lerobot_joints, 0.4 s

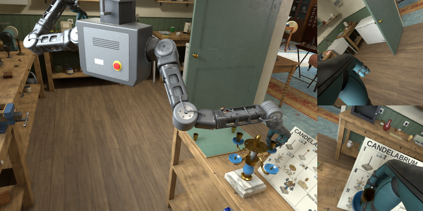R joints -46 29 76 91 61 -64 0, 101 -798 228, 10 11 -99, 55 -84 -4, 21, tips 16 28 124, 24 64 125, 6 64 125, -10 43 56. L joints -35 69 84 124 90 -102 13, 325 501 572, 0 0 -100, -100 0 0, 96, tips 15 12 123, 21 -106 124, 4 -106 125, -13 -107 122. Torso joints 564. Base. Camera -964 -666 861, 81 36 -46, 43 -90 6
{"right_j1.pos": -46.5, "right_j2.pos": 28.6, "right_j3.pos": 76.0, "right_j4.pos": 91.3, "right_j5.pos": 61.1, "right_j6.pos": -64.3, "right_j7.pos": 0.2, "right_grip.pos": 22, "right_thumb_x.pos": 15.6, "right_thumb_y.pos": 28.0, "right_thumb_z.pos": 124.5, "right_index_x.pos": 24.2, "right_index_y.pos": 64.2, "right_index_z.pos": 125.5, "right_middle_x.pos": 5.8, "right_middle_y.pos": 64.3, "right_middle_z.pos": 124.8, "right_ring_x.pos": -10.0, "right_ring_y.pos": 42.8, "right_ring_z.pos": 55.7, "left_j1.pos": -35.4, "left_j2.pos": 68.6, "left_j3.pos": 83.7, "left_j4.pos": 123.7, "left_j5.pos": 90.3, "left_j6.pos": -101.9, "left_j7.pos": 12.7, "left_grip.pos": 100, "left_thumb_x.pos": 15.0, "left_thumb_y.pos": 12.0, "left_thumb_z.pos": 123.1, "left_index_x.pos": 21.1, "left_index_y.pos": -105.7, "left_index_z.pos": 124.2, "left_middle_x.pos": 4.0, "left_middle_y.pos": -106.2, "left_middle_z.pos": 125.3, "left_ring_x.pos": -12.6, "left_ring_y.pos": -106.9, "left_ring_z.pos": 121.5, "t1.pos": 564.5, "forward.pos": 0.0, "left.pos": 0.0, "turn_left.pos": 0.0}

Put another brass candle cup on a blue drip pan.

{"right_j1.pos": -46.5, "right_j2.pos": 28.6, "right_j3.pos": 75.9, "right_j4.pos": 91.2, "right_j5.pos": 61.0, "right_j6.pos": -64.3, "right_j7.pos": 0.2, "right_grip.pos": 45, "right_thumb_x.pos": 15.5, "right_thumb_y.pos": 16.2, "right_thumb_z.pos": 124.5, "right_index_x.pos": 24.2, "right_index_y.pos": 77.0, "right_index_z.pos": 125.6, "right_middle_x.pos": 5.8, "right_middle_y.pos": 77.2, "right_middle_z.pos": 124.8, "right_ring_x.pos": -10.0, "right_ring_y.pos": 41.8, "right_ring_z.pos": 60.7, "left_j1.pos": -35.4, "left_j2.pos": 68.7, "left_j3.pos": 83.7, "left_j4.pos": 123.7, "left_j5.pos": 90.3, "left_j6.pos": -101.9, "left_j7.pos": 12.6, "left_grip.pos": 100, "left_thumb_x.pos": 15.0, "left_thumb_y.pos": 11.9, "left_thumb_z.pos": 123.1, "left_index_x.pos": 21.1, "left_index_y.pos": -105.6, "left_index_z.pos": 124.2, "left_middle_x.pos": 4.0, "left_middle_y.pos": -106.2, "left_middle_z.pos": 125.3, "left_ring_x.pos": -12.6, "left_ring_y.pos": -106.9, "left_ring_z.pos": 121.5, "t1.pos": 564.4, "forward.pos": 0.0, "left.pos": 0.0, "turn_left.pos": 0.0}
